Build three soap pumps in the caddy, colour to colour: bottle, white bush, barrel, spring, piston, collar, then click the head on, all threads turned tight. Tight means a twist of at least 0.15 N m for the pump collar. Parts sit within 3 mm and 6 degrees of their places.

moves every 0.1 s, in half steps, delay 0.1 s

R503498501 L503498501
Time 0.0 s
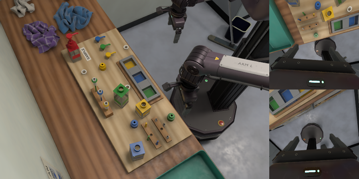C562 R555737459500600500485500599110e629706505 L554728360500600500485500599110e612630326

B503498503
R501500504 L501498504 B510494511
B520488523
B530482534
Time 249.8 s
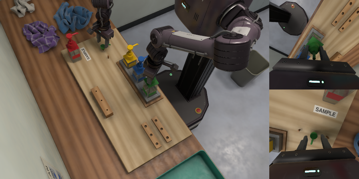C562 R463774469490599494423496564046e482666536 L526747397500600500442500418037e571636353

R502518499e496522495 L502498499500602500500
R503516501e497520497 L504498499500602500500
R502512499 L504500501501602502500e501506496
R502508499 L503498501501602502500
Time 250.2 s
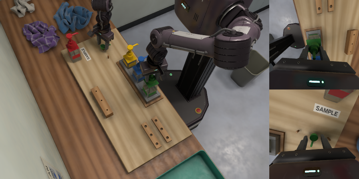C562 R463778469490599494423496564046e482670535 L526747397500600500402500482037e571634354

L502498499500602500500
L502500499500596500500
L502500499501560502500
L502498499501522502500
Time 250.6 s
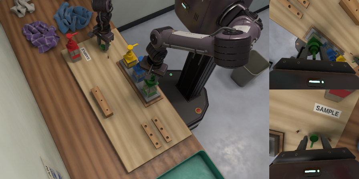C562 R463779469490599494423496564046e482670535 L526747397500600501413500550036e571633355

L502498499
hold
hold
L502496499498496501500
L499496498498492501500
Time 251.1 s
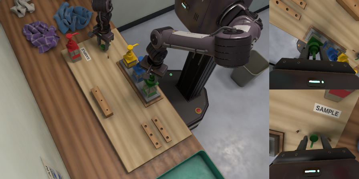C562 R463779469490599494423496564046e482670535 L526747397500600501415500552036e571633355

L499498498500494500500
L501500497
L504500499501498502500
hold
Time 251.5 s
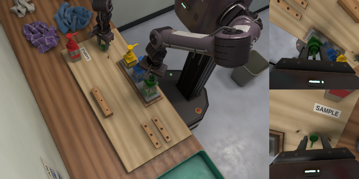C562 R463779469490599494423496564046e482670535 L526747397500600501413500549036e571633355

hold
R504498499500502500472 L502498499500500500511
hold
hold
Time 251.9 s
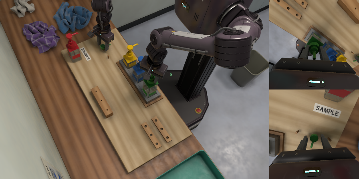C562 R463779468490599494424496565046e482670535 L526747397500600501413499549036e571633355

hold
hold
hold
hold
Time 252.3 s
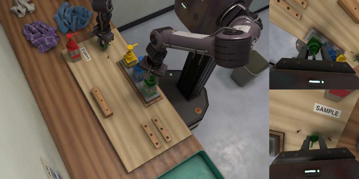C562 R463779468490599494424496565028e482670535 L526747397500600501413499549047e571633355

hold
R503496501 L503500501500494500500
R503484501 L503500501500454500500
R502468499 L504500499500412500500
R505452496 L504500499500394500500
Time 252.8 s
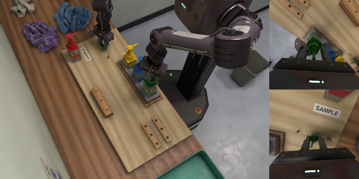C562 R463778469490599494424496565028e482670535 L526747397500600501407500536047e571634354

R513438489 L502498499500390500500
R527436473 L502498499500388500500e499520490
R541438456502500499500 L504500499500390500500
R551436442503498497500 L504500499500390500500
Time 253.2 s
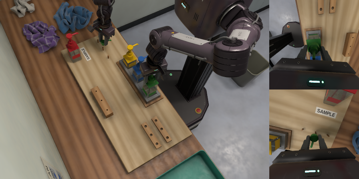C562 R466766466490599494424496565028e483666536 L526747397500600500410500456047e572639351

R557432436e483468440 L504498499502396499500e501518491
R561430435501500497500e486462437 L502484499500436500500
R561430435501500497500e492442429 L503468501500478500500
R558434438501500497500e501426424 L504446501
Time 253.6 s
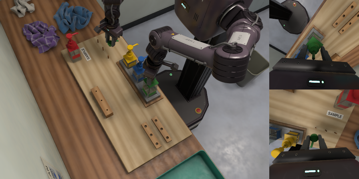C562 R477751452492600495423497564028e480659525 L526746397500600501459500409047e572642349

R557438440501500497500e506438427 L505430496500498500500
R560448437501500496500e511450427 L505434484500492500500
R564456430501500496500e516452417 L506450471500484500500
R566458425501498497500e518464412 L509472455500476500500
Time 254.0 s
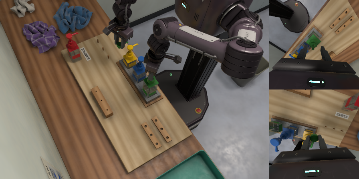C562 R490738439494600496423498564028e481645509 L526733395500600501463500407047e579636349

R568458422501498497500e521476414 L509490443500470500500
R570458423501500497500e525482414 L511504436500466500500
R571458425501500496500e537470417 L512510433500464500500
R569458426501500496500e548460420 L514514431499464498500
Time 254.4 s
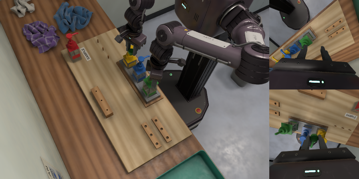C562 R504729421496600498423498564028e486638490 L528730383499600501484501401047e588637345

R567458426501500497500e549470424 L512514431497462499500
R561466435501500497500e543488432 L511514434498462501500
R550480446e536498442 L511514434500462500500
R541502456499500498500e529506451 L510514432500462500500
